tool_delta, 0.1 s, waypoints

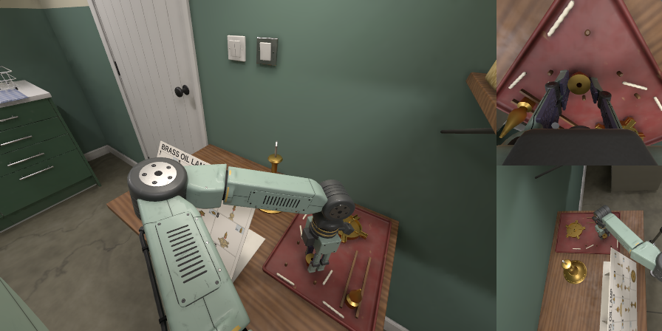R 191 574 318, 0 100 0, -18 0 98, 35. Base. Camera 614, 0 59 81, 100 0 0

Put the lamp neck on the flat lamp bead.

R500502478500500500465 B500500500
